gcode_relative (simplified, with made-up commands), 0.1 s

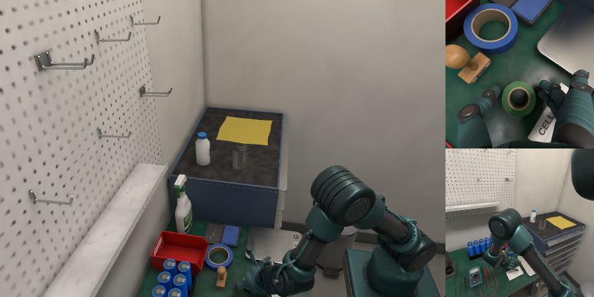R 499 73 775, 32 -49 -81, -79 -61 5, 71, tips 0 -45 145, 35 95 135, 12 44 146, -12 44 146, -35 95 135. Camera 465 756 1779, 16 -82 -55, -98 -19 0

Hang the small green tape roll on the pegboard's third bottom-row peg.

G91 G1 X-1.0 Y1.8 Z0.0 A0.0 B0.0 C0.0 S67.1
M100 (thumb) 0.0 3.6 0.0
M100 (index) 0.0 3.0 -2.4
M100 (middle) 0.0 -4.2 0.0
M100 (ring) 0.0 -4.2 0.0
M100 (little) 0.0 3.0 -2.4
